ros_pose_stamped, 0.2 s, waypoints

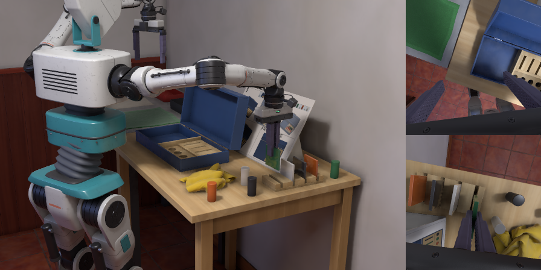R 323 -612 123, 1 -1 -100, -89 45 -1, 7. L 503 75 357, 0 0 -100, 0 -100 0, 128. Base. Camera -1256 -1378 744, 79 53 -31, 56 -83 0
right_pose: {position: {x: 0.3229, y: -0.6119, z: 0.1227}, orientation: {x: -0.524, y: 0.852, z: -0.007, w: 0.001}}
right_gripper: {position: 0.0072}
left_pose: {position: {x: 0.5027, y: 0.0748, z: 0.3573}, orientation: {x: -1.000, y: 0.000, z: 0.000, w: 0.000}}
left_gripper: {position: 0.1280}
base: {forward: 0.0000, left: 0.0000, turn_left: 0.000}

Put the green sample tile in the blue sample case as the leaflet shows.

right_pose: {position: {x: 0.3373, y: -0.5450, z: 0.1262}, orientation: {x: -0.649, y: 0.761, z: -0.013, w: 0.000}}
right_gripper: {position: 0.0000}
left_pose: {position: {x: 0.5027, y: 0.0754, z: 0.3574}, orientation: {x: -1.000, y: 0.000, z: 0.000, w: 0.000}}
